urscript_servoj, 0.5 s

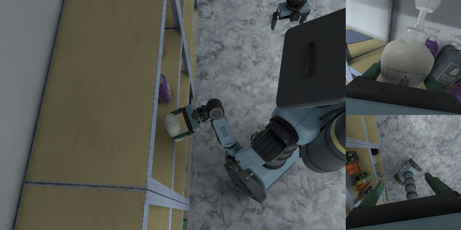R joints 126 54 -100 122 -62 96 -79, 331 -221 763, 0 1 -100, -56 -83 0, 110. L joints 5 10 -1 139 122 94 37, 359 439 667, 40 89 -21, 91 -41 1, 93. Torso joints 410. Camera -29 548 1889, 33 -12 -94, -65 -75 -13
servoj([2.2023, 0.9497, -1.7408, 2.1293, -1.0736, 1.6700, -1.3714]) # right
rq_move(0) # right
servoj([0.0873, 0.1712, -0.0199, 2.4262, 2.1332, 1.6321, 0.6465]) # left
rq_move(39) # left
set_torso([0.410])

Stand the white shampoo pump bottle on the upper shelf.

servoj([2.2042, 0.9527, -1.7399, 2.1308, -1.0723, 1.6722, -1.3722]) # right
servoj([0.1020, 0.2883, 0.2076, 2.2481, 2.3644, 1.4768, 0.7143]) # left
rq_move(63) # left
